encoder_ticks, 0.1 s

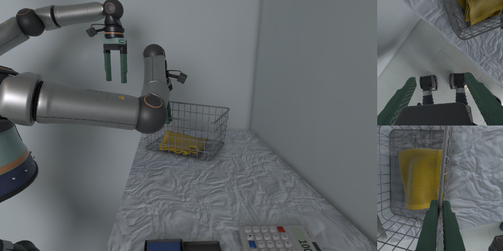R joints 74 30 -52 88 -119 105 118, 558 -183 139, 30 3 -95, -91 -28 -30, 8. L joints 125 0 -107 56 128 -97 54, 474 -5 271, 0 0 -100, 0 -100 0, 80. Torso joints 231. Camera -75 -805 361, 74 62 -26, 65 -76 3
2895,2393,1452,3045,693,3238,3386,8,3472,2044,836,2683,3503,940,2657,80,231

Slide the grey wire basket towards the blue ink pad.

2892,2398,1454,3056,689,3230,3390,36,3472,2044,836,2683,3503,940,2657,80,231
